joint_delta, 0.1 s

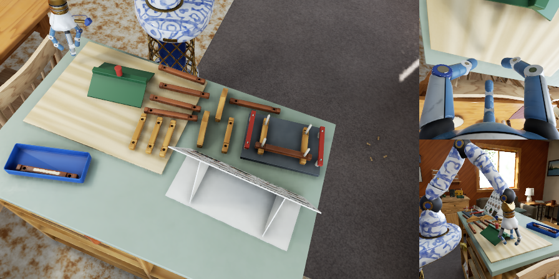R joints 34 28 -22 116 31 36 -50, 349 -329 92, 17 -1 -99, 86 -49 15, 50, tips 0 -33 146, 29 17 147, -28 16 146. Torso joints 572. Base. Camera 1261 164 1022, -51 5 -86, -3 100 7

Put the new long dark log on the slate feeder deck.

R512490467526429518466499t500499500i500500500m500500500 B500500500
